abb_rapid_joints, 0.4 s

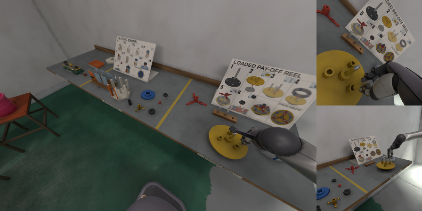R joints 121 63 64 128 66 77 -98, 468 -173 114, 0 0 -100, 96 -27 0, 4, tips 12 29 105, 21 46 106, 6 46 105, -8 36 47. Torso joints 717. Base. Head 32 48. Camera 118 39 549, 57 35 -74, 52 -85 0
MoveAbsJ [121.1,63.3,64.3,127.6,65.5,77.0,-97.5], vmax, fine, tool0;
g_MoveTo 3.9;
Set_thumb [11.7,29.2,104.5];
Set_index [20.6,45.8,105.9];
Set_middle [5.6,45.6,104.8];
Set_ring [-8.4,36.1,47.1];
Set_torso [717.2];
Set_base [0.0,0.0,0.0];
Set_head [31.6,47.9];

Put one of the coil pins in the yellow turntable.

MoveAbsJ [119.8,63.3,63.2,127.9,63.5,75.9,-96.4], vmax, fine, tool0;
g_MoveTo 0.0;
Set_thumb [12.9,37.0,102.3];
Set_index [18.8,39.0,103.2];
Set_middle [5.4,42.0,103.2];
Set_ring [-8.3,35.7,47.3];
Set_base [0.1,0.0,0.0];
